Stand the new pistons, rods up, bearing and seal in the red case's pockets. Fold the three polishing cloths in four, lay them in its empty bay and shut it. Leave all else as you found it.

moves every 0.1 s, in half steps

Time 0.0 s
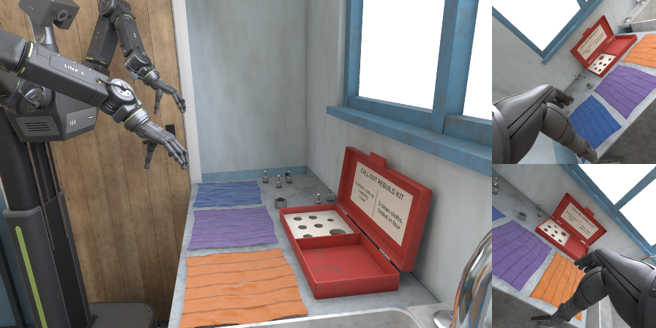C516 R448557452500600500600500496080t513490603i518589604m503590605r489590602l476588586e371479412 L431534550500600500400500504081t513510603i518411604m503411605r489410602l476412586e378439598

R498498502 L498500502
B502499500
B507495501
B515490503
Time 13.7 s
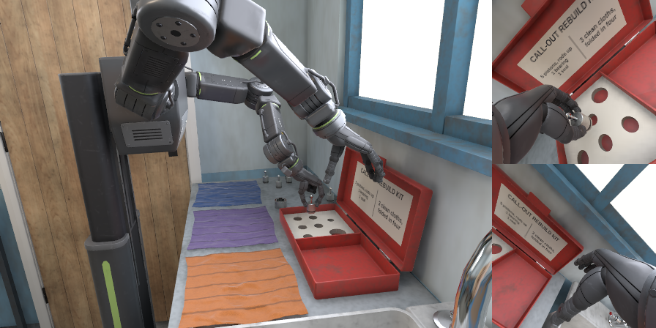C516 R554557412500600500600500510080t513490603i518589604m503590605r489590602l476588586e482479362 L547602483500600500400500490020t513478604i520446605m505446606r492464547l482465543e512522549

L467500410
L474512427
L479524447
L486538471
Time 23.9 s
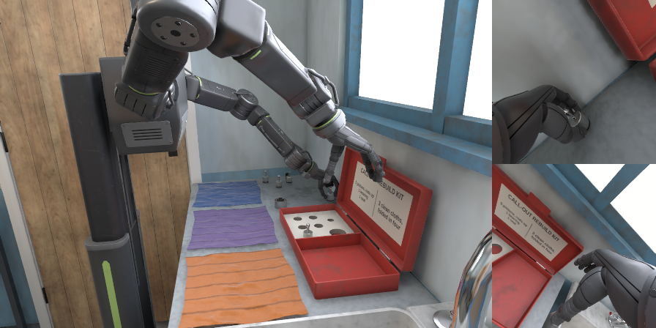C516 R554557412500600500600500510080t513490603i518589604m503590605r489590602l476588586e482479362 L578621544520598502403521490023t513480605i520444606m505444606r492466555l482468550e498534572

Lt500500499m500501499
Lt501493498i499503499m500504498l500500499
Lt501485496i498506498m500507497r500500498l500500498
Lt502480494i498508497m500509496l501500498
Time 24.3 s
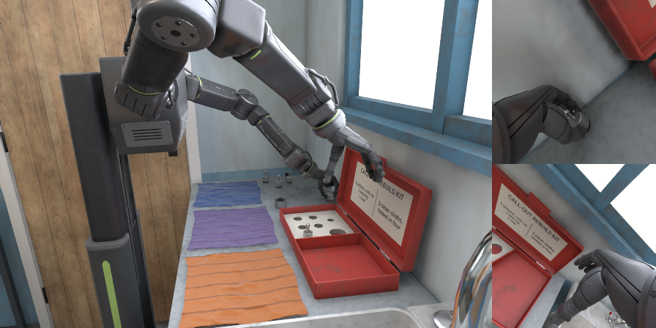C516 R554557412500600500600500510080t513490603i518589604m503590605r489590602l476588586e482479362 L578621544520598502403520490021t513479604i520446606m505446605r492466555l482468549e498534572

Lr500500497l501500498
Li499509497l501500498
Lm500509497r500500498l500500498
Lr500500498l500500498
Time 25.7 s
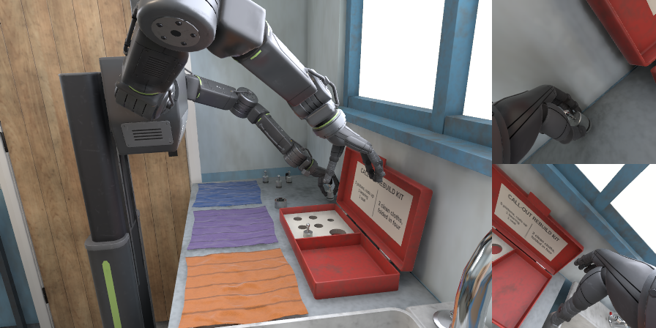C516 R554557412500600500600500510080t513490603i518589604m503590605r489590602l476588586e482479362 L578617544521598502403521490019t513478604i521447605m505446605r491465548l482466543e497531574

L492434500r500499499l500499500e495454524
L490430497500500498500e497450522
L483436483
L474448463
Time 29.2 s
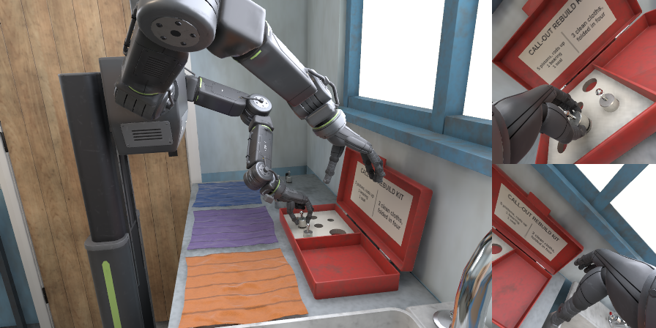C516 R554556412500600500600500510080t513490603i518589604m503590605r489590602l476588586e482479362 L541616484521598502403521490019t513478604i521447605m505446605r491464547l482465543e509537544

L498514502
L498516502
hold
hold
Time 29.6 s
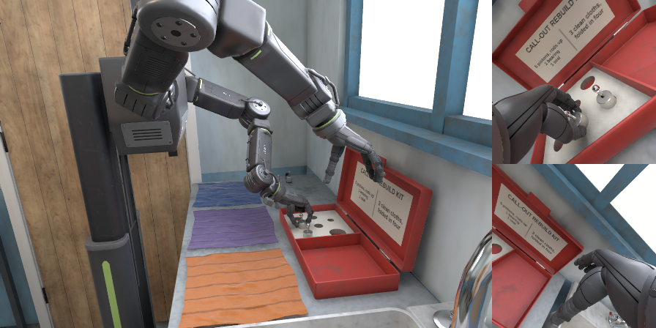C516 R554557412500600500600500510080t513490603i518589604m503590605r489590602l476588586e483479362 L541618484521598502403521490019t513478604i521447605m505446605r491464547l482465543e508540545

L498500502
hold
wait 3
Lt500491498i499504499m500504499
Lt500501500i500501500m500501500
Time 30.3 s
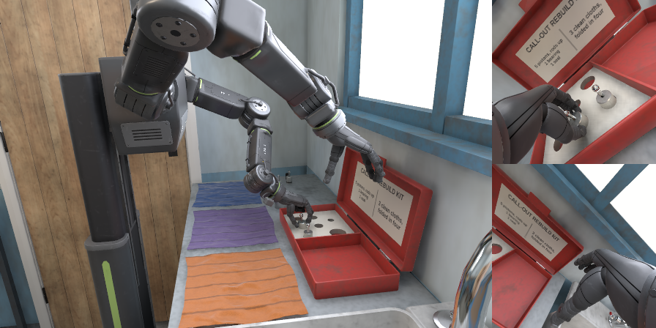C516 R554557412500600500600500510080t513490603i518589604m503590605r489590602l476588586e483479362 L541618484521598502403521490019t513478604i521446605m505446606r491464547l482465543e507540545

Li500499500m500499500
Lt500502500i500499500m500499500
Lt500502500i500498500m500498500
Lt500503500i500498499m500498499
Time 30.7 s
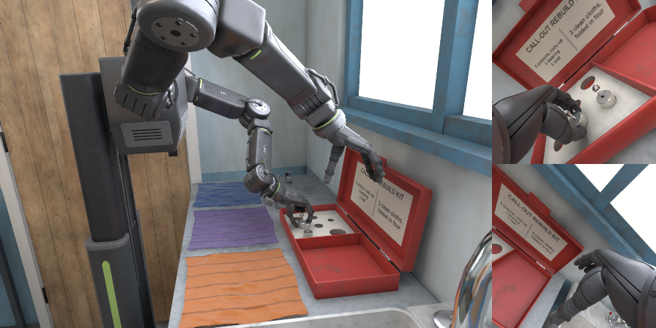C516 R554557412500600500600500510080t513490603i518589604m503590605r489590602l476588586e483479362 L541618484521598502403521490023t513480604i521444606m505444606r491464547l482465543e508540545

Lt500509500i500491499m500491499r500500502l500502502
Li499492500m500493499r500501503l500501502
Lt499509500i499495500r500502506l501501505
Lt499508500m500499500l500500503
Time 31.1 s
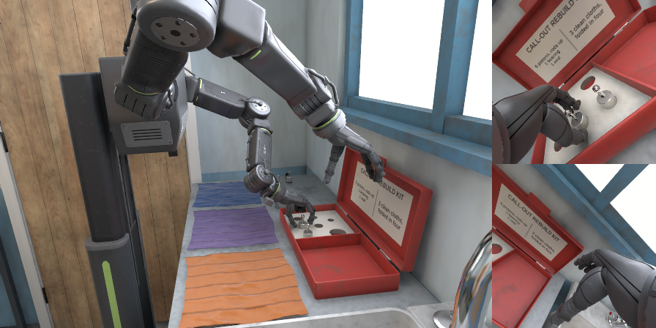C516 R554557412500600500600500510080t513490603i518589604m503590605r489590602l476588586e483479362 L541618484521598502403521490036t513484604i520436605m505436605r492466551l482466545e508539545

Lr500500503
Lr500500502l500500501
Lr500500502l500500501
Lt499505501l500500501
Ll500500501
hold
Ll501501502
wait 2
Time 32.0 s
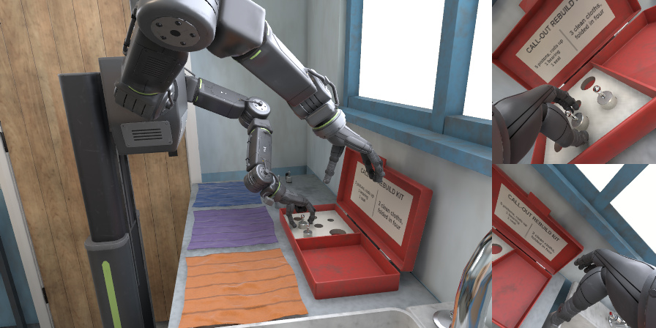C516 R554557412500600500600500510080t513490603i518589604m503590605r489590602l476588586e483479362 L541618484521598502403521490038t513487604i520436605m505436605r492466555l482467550e508539545

L498496502
L498484502
L498466502
L498448502t500497500e511466511
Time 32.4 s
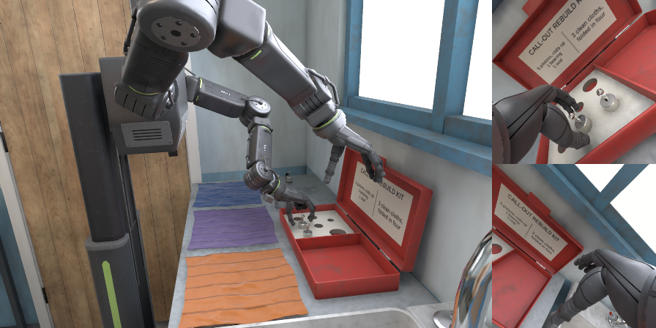C516 R554557412500600500600500510080t513490603i518589604m503590605r489590602l476588586e483479362 L541614484521598502403521490042t512491605i520436605m505436605r492466555l482467550e508538546

L496438506t500495500e520442505
L497434514e524424505
L494446536500500502500t500497500e515426525
L493462562500500504500e501440550
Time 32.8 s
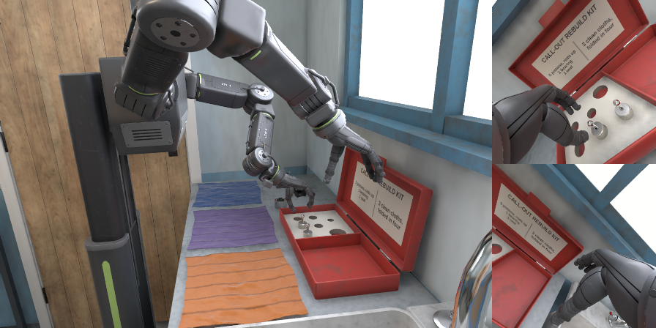C516 R554557412500600500600500510080t513490603i518589604m503590605r489590602l476588586e482479362 L541604487521598502403521490037t512486605i520436605m505436605r492466555l482467550e511528548

L491480591500500506500e484456577
L488490609498500506500e471462594
L486494619498500508500e461464598
L486494621498500508500e449468603
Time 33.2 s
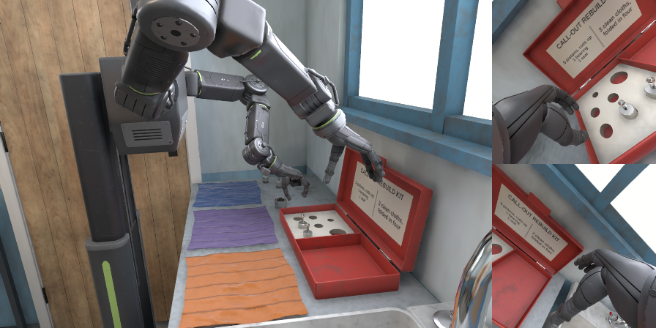C516 R554556412500600500600500510080t513490603i518589604m503590605r489590602l476588586e482479362 L539603505517599501402517491037t512485605i520436605m505436605r492466555l482467550e507520562

L488494621500500508500e428490614
L486496619500500508500e406508621
L486496621500500508500e390518618
L487496625498500506500e385514602
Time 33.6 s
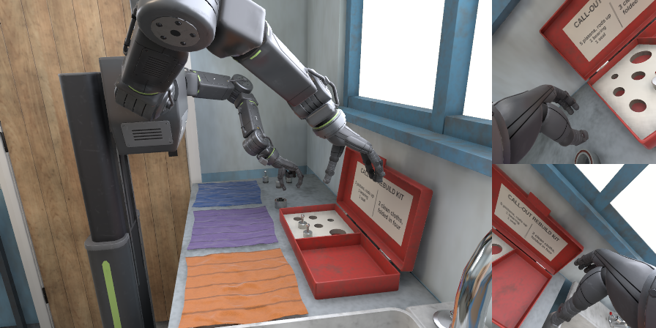C516 R554557412500600500600500510080t513490603i518589604m503590605r489590602l476588586e482479362 L537602525512599501401512491037t512485605i520436605m505436605r492466555l482467550e493520582

L489496625498500506500e392496586
L488494623498500506500e399486569
L488496621500500506500e401486559
L488496621500500506500
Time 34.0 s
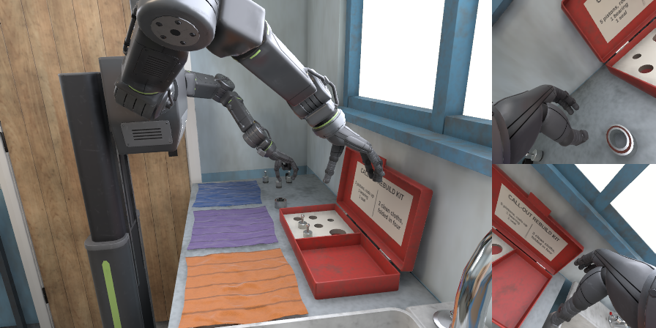C516 R554556412500600500600500510080t513490603i518589604m503590605r489590602l476588586e483479362 L536601546508600500401508491037t512485605i520436605m505436605r492466555l482467550e475519596

L488496621500500506500
L486494621500500508500
L486494621498500508500
L488494621498500506500
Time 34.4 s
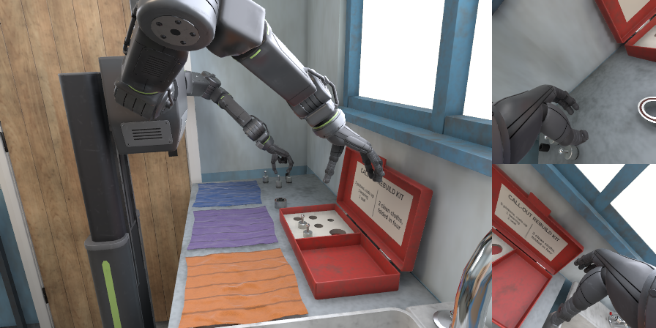C516 R554556412500600500600500510080t513490603i518589604m503590605r489590602l476588586e483478362 L534601567504600500400504491037t512485605i520436605m505436605r492466555l482467550e461515602

L490496617500500506500
L490496607500498506500e450494511
L490510585
L493528556500500502500
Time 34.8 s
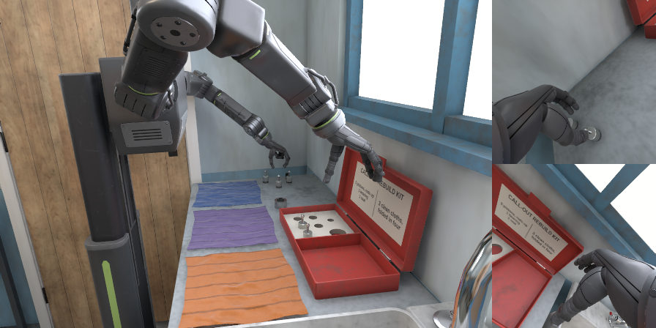C516 R554556412500600500600500510080t513490603i518589604m503590605r489590602l476588586e483479362 L533601585501600500400501490037t512485605i520436605m505436605r492466555l482467550e452514605

L498538530
L499536512
L498524504
L498512500
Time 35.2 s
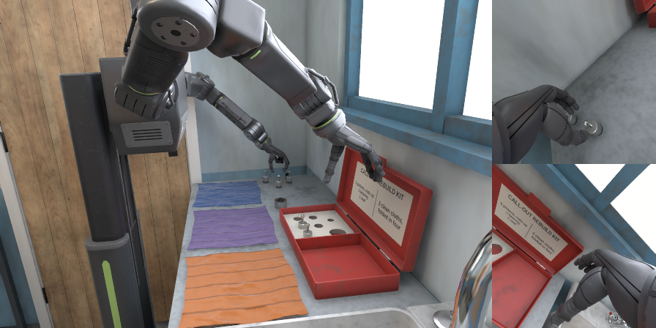C516 R554556412500600500600500510080t513490603i518589604m503590605r489590602l476588586e483479362 L533607587500600500400500491037t512485605i520436605m505436605r492466555l482467550e454516604

hold
hold
hold
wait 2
L498506498
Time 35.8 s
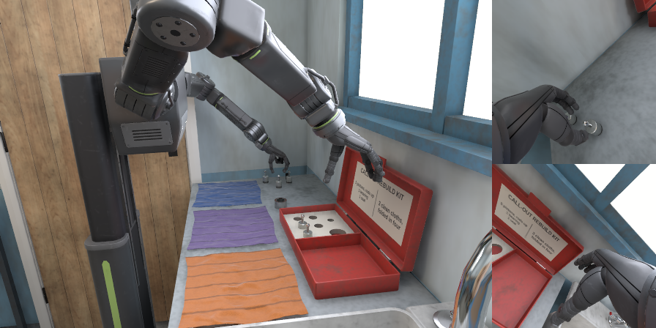C516 R554556412500600500600500510080t513490603i518589604m503590605r489590602l476588586e482479362 L533607587501600500400501491037t512485605i520436605m505436605r492466555l482467550e454516604

L498514498500500502500
L500526498500498502500
L500532498
L500534498
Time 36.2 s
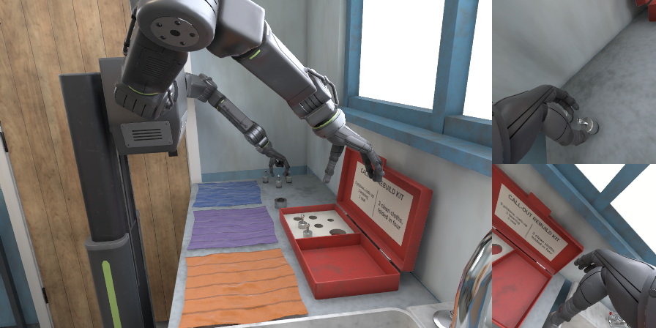C516 R554556412500600500600500510080t513490603i518589604m503590605r489590602l476588586e482479362 L533612587500600500400500490037t512485605i520436605m505436605r492466555l482467550e456518603

L498532498
L498530500
L498530500
L498528500
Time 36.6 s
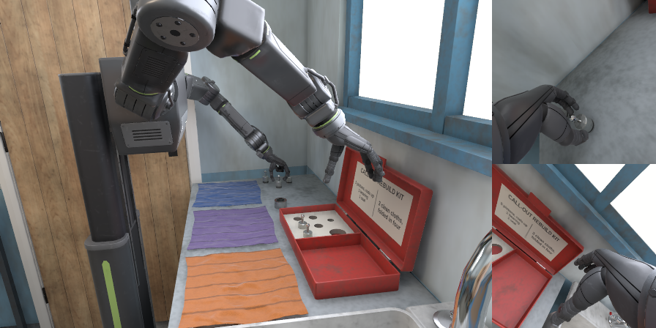C516 R554556412500600500600500510080t513490603i518589604m503590605r489590602l476588586e482479362 L533618587499600500400499490037t512485605i520436605m505436605r492466555l482467550e459521602

L498522498
L498512498
hold
L498500500
L498500500
hold
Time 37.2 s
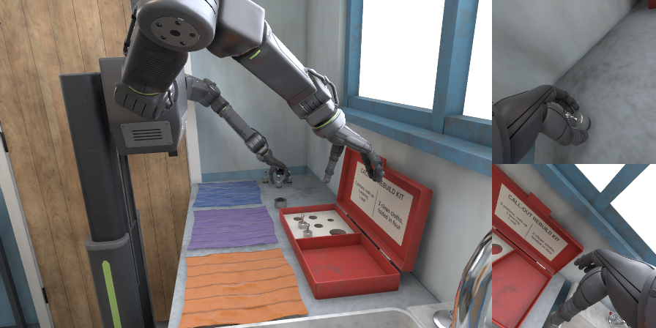C516 R554556412500600500600500510080t513490603i518589604m503590605r489590602l476588586e482479362 L533620587500600500400500490037t512485605i520436605m505436605r492466555l482467550e460523602

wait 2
Lt500494499i500504500m500505500
hold
Lt500495500i500504500m500505500
Lt500497500i500504500m500505500
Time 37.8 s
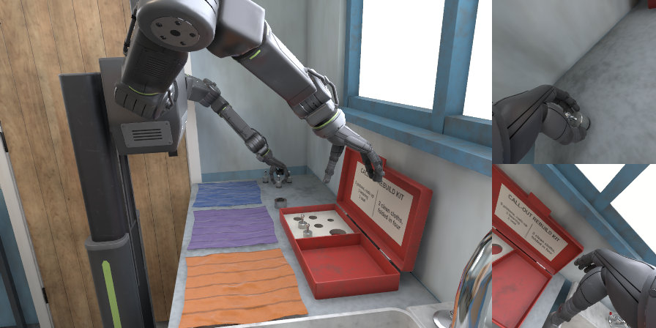C516 R554556412500600500600500510080t513490603i518589604m503590605r489590602l476588586e482479362 L533620587500600500400500490027t512480604i520440605m505441605r492466555l482467550e460523602

Lt500497500i500504500m500505500
Lt500496500i500504500m500505500
Lt500501500i500504500m500499500
Li500504500m500499500
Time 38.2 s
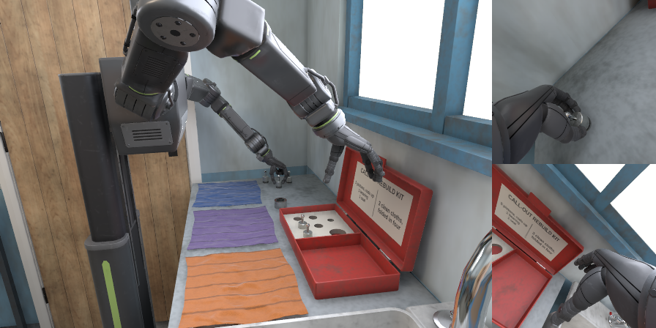C516 R554556412500600500600500510080t513490603i518589604m503590605r489590602l476588586e482479362 L533620587500600500400500490022t512479605i520444605m505444606r492466555l482467550e460523602

Lt500495499i499500500m500503499
Lt501487497i499502499m500507498r500500498l500500498
hold
Lt501488497i500505499m500506498r500500497l501500498
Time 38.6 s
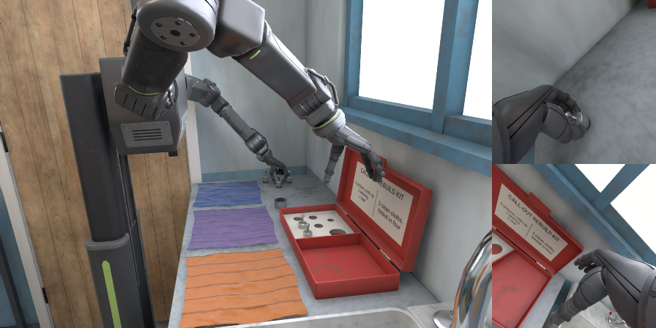C516 R554556412500600500600500510080t513490603i518589604m503590605r489590602l476588586e482479362 L533620587500600500400500490021t513478604i520444605m505445605r492466554l482467549e460523602

Lt501488497m500507497l501500498
Li499506498r500500498
Lt501487496r500500498l500500498
Lm500507498r500500498l500500498
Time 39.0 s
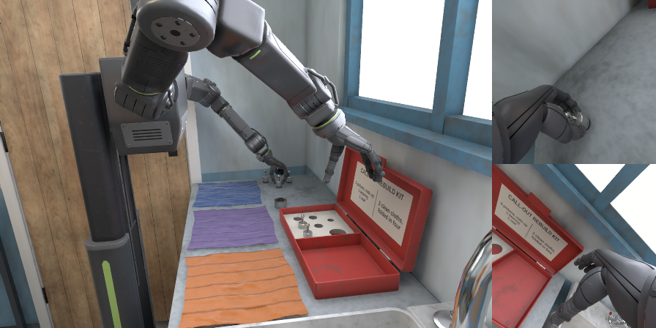C516 R554556412500600500600500510080t513490603i518589604m503590605r489590602l476588586e482479362 L533620587500600500400500490020t513478604i520445605m505445605r492466552l483467547e460523602

Lt501486497r500500498
Lr500500498l500499498
Lt501486496m499508497r500499498
Lt501485496i499506499
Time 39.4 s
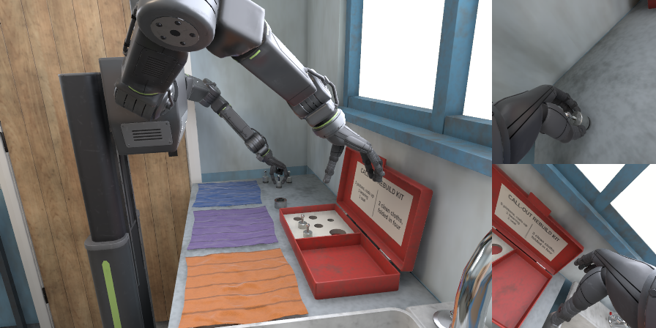C516 R554556412500600500600500510080t513490603i518589604m503590605r489590602l476588586e482479362 L533620587500600500400500490020t513477604i520445605m505445605r492466549l482466544e460523602

L498496500m500509497r500499499l500499499
L498488500i499507498
L498476500i499508498r500499499l500499499
L496458498t501484495m500509496
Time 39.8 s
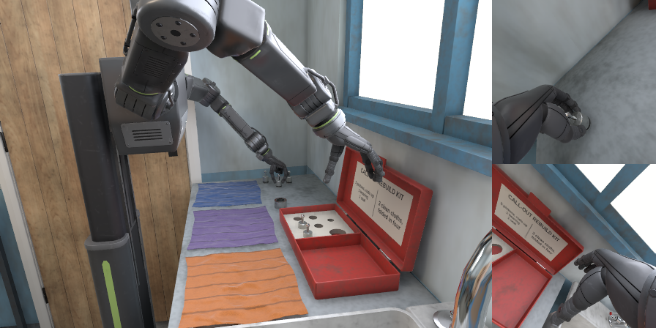C516 R554556412500600500600500510080t513490603i518589604m503590605r489590602l476588586e482479362 L533619587500600500401500490020t513477604i520445605m505445606r492465548l482465543e459522602

L496444498
L496434496t501483495m499510496r499499499
L496432492
L497438478
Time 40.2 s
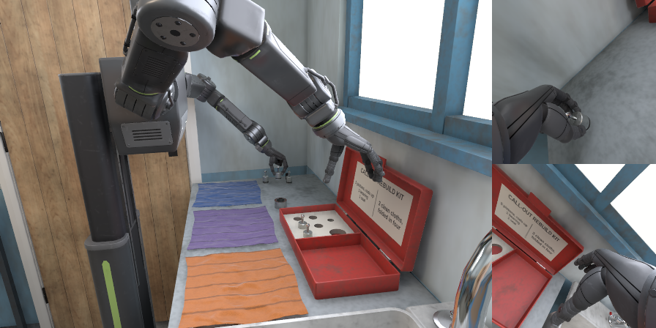C516 R554556412500600500600500510080t513490603i518589604m503590605r489590602l476588586e482479362 L532609587500600500401500490019t513477604i520445605m505445605r491464547l482465543e454517604

L498446458
L502466430500502500500
L507482407e538500492
L510494391
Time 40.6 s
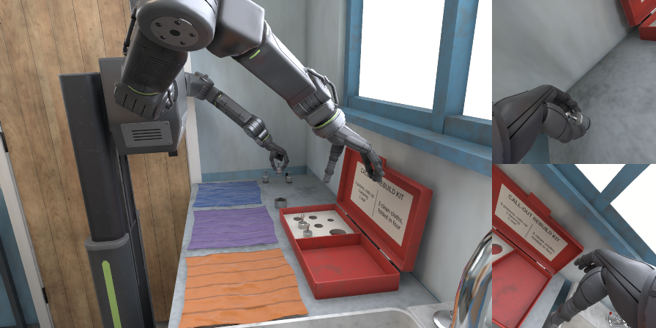C516 R554556413500600500600500510080t513490603i518589604m503590605r489590602l476588586e483479362 L533602577500600500400500491019t513477604i520445605m505445605r491464547l482465543e454516604

L512498383
L510500379
L510500379
L510498379e580522466
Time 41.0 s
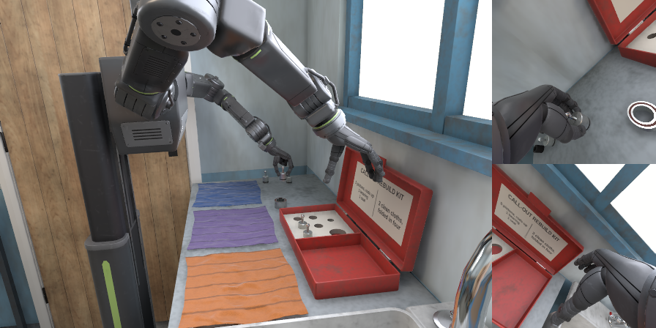C516 R554556412500600500600500510080t513490603i518589604m503590605r489590602l476588586e483479362 L535602557500600500400500491019t513477604i520445605m505445605r491464547l482465543e465519600

L510498379e586522457
L510498377
L510498379
L510500379
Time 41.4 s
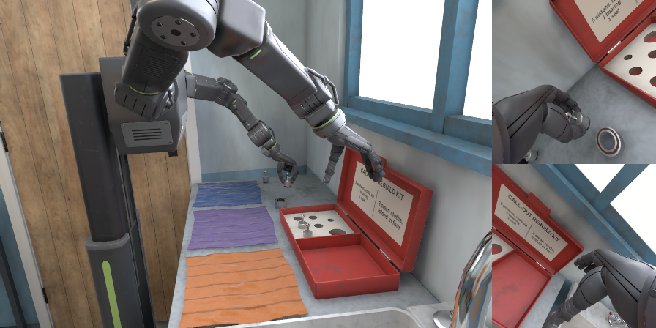C516 R554556412500600500600500510080t513490603i518589604m503590605r489590602l476588586e483479362 L537602536500600500400500491019t513477604i520445605m505445605r491464547l482465543e480523593

L510498379e584526429
L510500379
L510498381
L510500389
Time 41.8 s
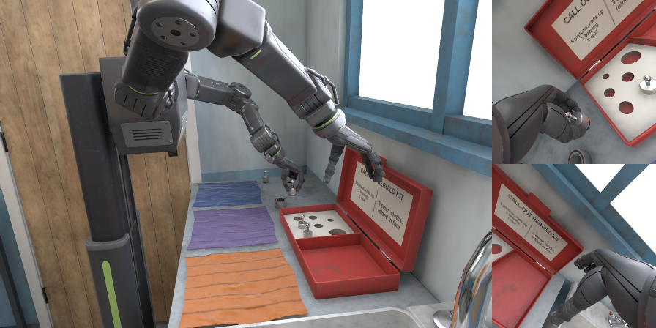C516 R554557412500600500600500510080t513490603i518589604m503590605r489590602l476588586e483479362 L539602516500600500400500491019t513477604i520445605m505445605r491464547l482465543e493528580

L507502400e556524421
L506512422e542524430
L503526444e529522444
L500540468
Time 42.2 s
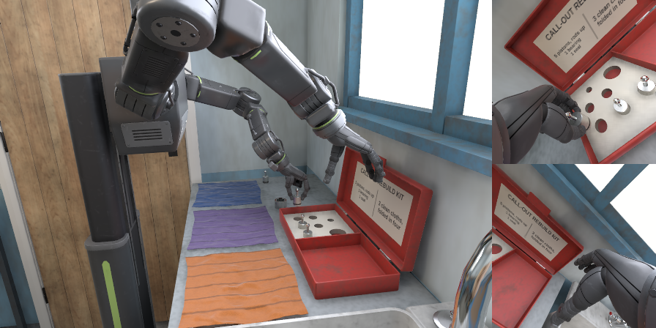C516 R554557412500600500600500510080t513490603i518589604m503590605r489590602l476588586e482479362 L540604501499600500400499491019t513477604i520445605m505445605r491464547l482465543e501532568

L499548486
L498544496
L498536500
L498520502
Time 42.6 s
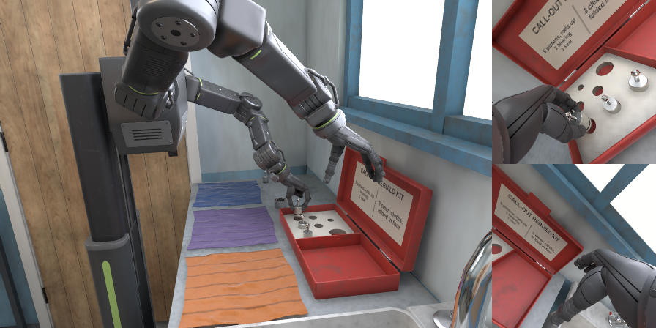C516 R554557412500600500600500510080t513490603i518589604m503590605r489590602l476588586e482479362 L540612499499600500400499491019t513477604i520445605m505445605r491464547l482465543e501537564

hold
hold
hold
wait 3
L498504500
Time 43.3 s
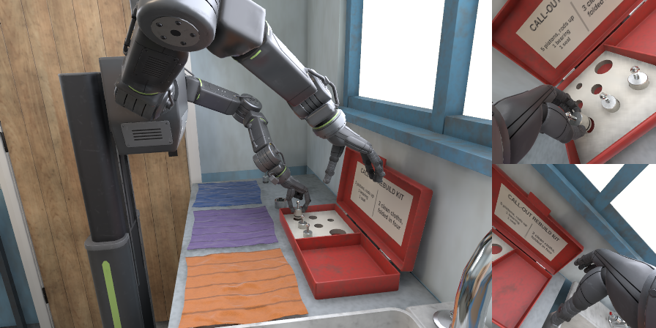C516 R554557412500600500600500510080t513490603i518589604m503590605r489590602l476588586e482479362 L540613499500600500400500491019t513477604i520445605m505445605r491464547l482465543e501537564

L496508500
L496514500
L498514500
L498516500
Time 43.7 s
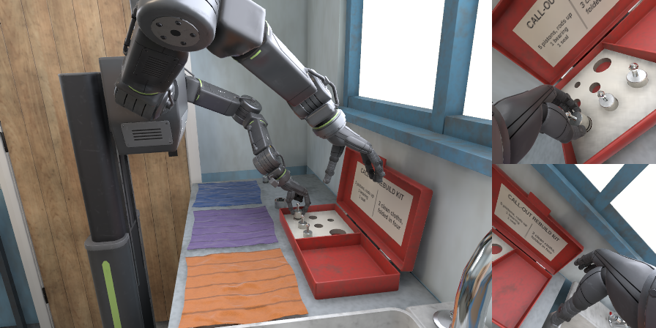C516 R554556412500600500600500510080t513490603i518589604m503590605r489590602l476588586e482479362 L540615498500600500400500491019t513477604i520445605m505446605r491464547l482465543e501539564

L498516500
L498518502
L498514502t500483495m500509497
hold
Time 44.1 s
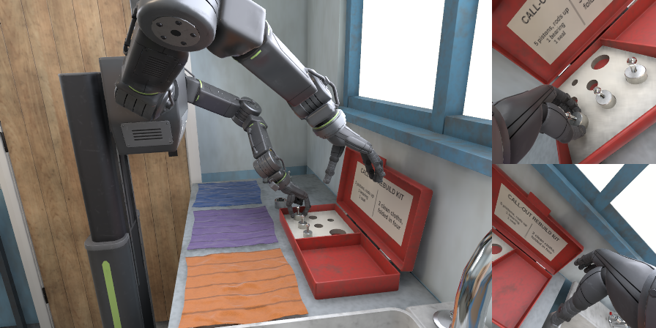C516 R554557412500600500600500510080t513490603i518589604m503590605r489590602l476588586e483479362 L540618499499600500400499491019t512477604i520445605m505445606r491464547l482465543e500540563

L496504502
hold
L498500502
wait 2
Lt500492498i499504499m500505498
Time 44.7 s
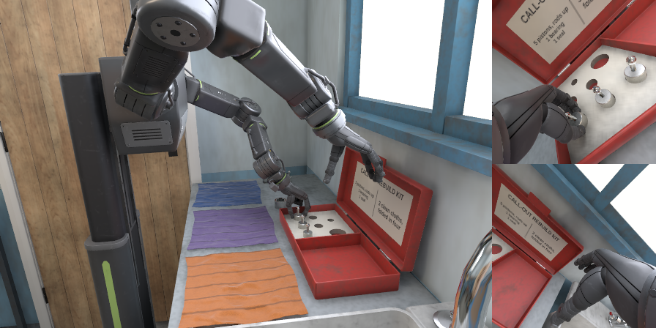C516 R554557412500600500600500510080t513490603i518589604m503590605r489590602l476588586e483479362 L540619499500600500400500491019t512477604i520445605m505445606r491464547l482465543e500541563

Lt500499500i500500501m500501500
Lt500501500i500499500m500499500
Lt500501500i500498500m500498500
Lt500501500i500498500m500498500
Lt500502500i500497500m500497500
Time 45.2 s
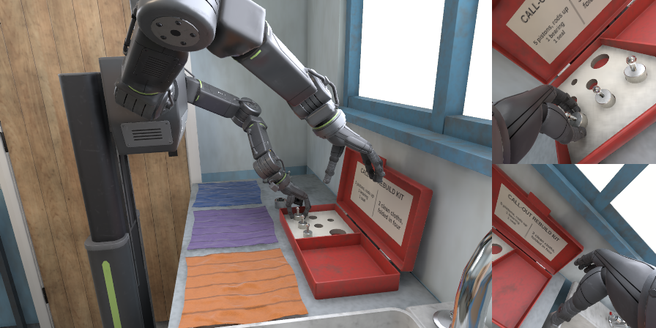C516 R554557412500600500600500510080t513490603i518589604m503590605r489590602l476588586e483479362 L540619499500600500400500491025t512480605i520443606m505443606r491464547l482465543e500541563

Lt500507500i500494500m500493500r500501503l500501502
Lt501505500l501502503
Li500496500r500501505l501502505
Ll500500503
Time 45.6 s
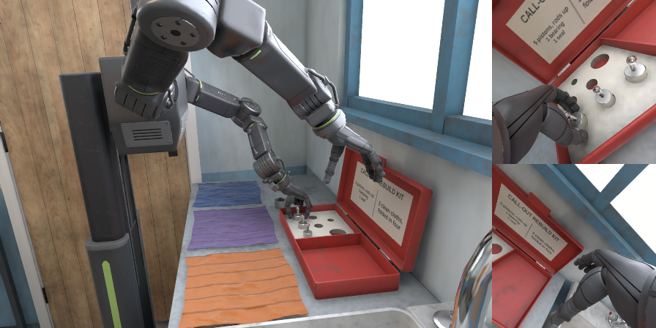C516 R554557412500600500600500510080t513490603i518589604m503590605r489590602l476588586e483479362 L540619499500600500400500491036t512485605i520437606m505436606r491465551l482467547e500541563

Ll500500503
Lr500500502l500501502
Ll501501502
Lr500500502
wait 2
L498488500r500501501
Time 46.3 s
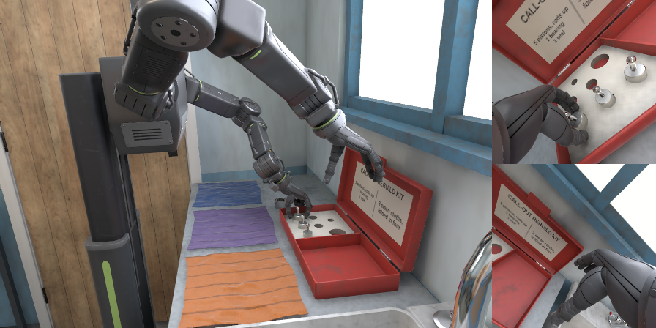C516 R554557412500600500600500510080t513490603i518589604m503590605r489590602l476588586e483479362 L540619499500600500400500491036t513485605i520436606m505436606r491466555l482468550e500541563

L498476500e506484504
L498458502e508474508
L498444502e509468512
L496436504e507462518
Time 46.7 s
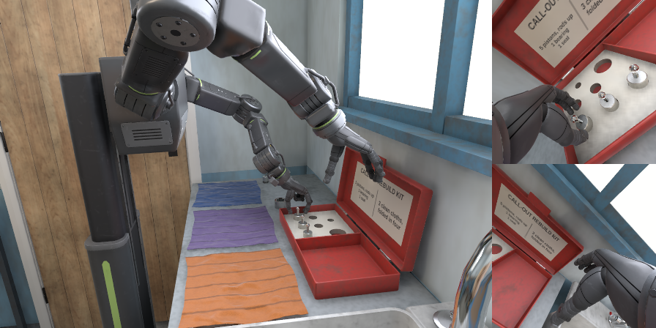C516 R554557412500600500600500510080t513490603i518589604m503590605r489590602l476588586e483479362 L540613499500600500400500491036t513485605i520436606m505436606r491466555l482468550e501537564

L495434512
L490446537
L485462563
L481478589
